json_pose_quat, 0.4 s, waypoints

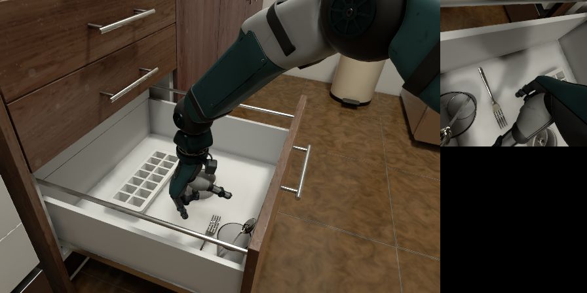R 600 -181 99, -45 -36 -82, 68 45 -58, 72, tips 15 -12 123, 15 105 124, 6 44 74. Camera 337 252 625, 39 -72 -58, -86 -51 6
{"arm": {"position": [0.600, -0.181, 0.099], "rotation": [0.122, -0.443, -0.844, 0.278], "gripper": 0.072, "thumb": [0.015, -0.012, 0.123], "index": [0.015, 0.105, 0.124], "middle": [0.006, 0.044, 0.074]}}

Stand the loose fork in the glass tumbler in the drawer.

{"arm": {"position": [0.618, -0.181, 0.081], "rotation": [0.055, -0.628, -0.752, 0.192], "index": [0.015, 0.104, 0.124], "middle": [0.006, 0.044, 0.075]}}
